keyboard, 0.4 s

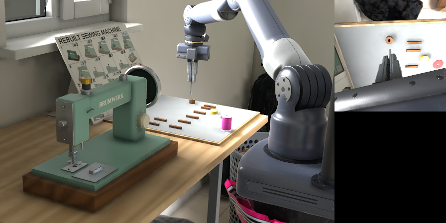R 106 450 1873, -1 100 -1, 98 1 -22, 5. Base. Camera 558, 1 29 96, 100 -4 0

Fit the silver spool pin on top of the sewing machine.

> a28 r48 s71 x5
